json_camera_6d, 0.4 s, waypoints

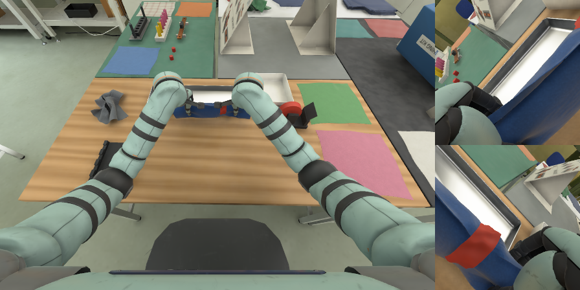R 68 -133 617, 0 50 87, 4 -87 50, 17, tips 13 24 105, 18 53 106, 3 53 105. L -106 -136 620, 0 50 86, -4 86 -50, 18, tips 13 -22 105, 18 -53 106, 3 -52 105. Base. Head 0 52. Camera 1348, 0 -51 -86
{"right": {"position": [0.068, -0.133, 0.617], "rotation": [-0.999, -0.033, 0.016, 0.037, -0.866, 0.499], "gripper": 0.017, "thumb": [0.013, 0.024, 0.105], "index": [0.018, 0.053, 0.106], "middle": [0.003, 0.053, 0.105]}, "left": {"position": [-0.106, -0.136, 0.620], "rotation": [0.999, 0.034, -0.022, -0.041, 0.864, -0.501], "gripper": 0.018, "thumb": [0.013, -0.022, 0.105], "index": [0.018, -0.053, 0.106], "middle": [0.003, -0.052, 0.105]}, "base": [0.000, 0.000, 0.000], "head": [-0.001, 0.900]}

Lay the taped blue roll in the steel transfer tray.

{"right": {"position": [0.067, -0.134, 0.616], "rotation": [-0.999, -0.034, 0.021, 0.040, -0.867, 0.497], "gripper": 0.013, "thumb": [0.013, 0.027, 0.104], "index": [0.018, 0.051, 0.105], "middle": [0.003, 0.052, 0.104]}, "left": {"position": [-0.106, -0.136, 0.620], "rotation": [0.999, 0.037, -0.025, -0.045, 0.862, -0.504], "gripper": 0.002, "thumb": [0.013, -0.025, 0.104], "index": [0.018, -0.050, 0.105], "middle": [0.003, -0.052, 0.105]}, "base": [0.012, 0.012, 0.000], "head": [0.003, 0.889]}
